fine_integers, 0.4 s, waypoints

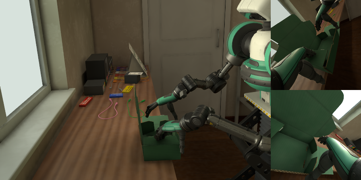R 467 -117 847, 13 -2 -99, 96 -23 14, 96, tips 15 -25 116, 21 118 116, 4 119 118, -12 120 114, -28 116 94. L 447 107 835, 14 -17 -98, -65 73 -22, 94, tips 15 7 124, 21 -101 126, 4 -102 125, -13 -102 122, -28 -101 104. Base. Camera 572 1081 1371, 1 -96 -30, -100 0 -5
46741,-11707,84695,23825,18825,1398,9600,1506,-2489,11587,2118,11837,11636,377,11868,11788,-1206,11990,11405,-2798,11576,9356,44710,10711,83527,-10878,28544,-3187,9377,1469,726,12448,2110,-10140,12567,394,-10164,12484,-1253,-10180,12157,-2774,-10097,10415,0,0,0

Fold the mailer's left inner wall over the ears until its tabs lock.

46628,-11682,82634,23664,19039,1416,9600,1508,-2510,11577,2114,11783,11610,375,11884,11784,-1207,11987,11409,-2796,11575,9372,44713,10739,83408,-10902,28575,-3126,9268,1474,736,12467,2131,-10204,12582,384,-9969,12518,-1251,-10201,12153,-2770,-10115,10407,-11,2,1
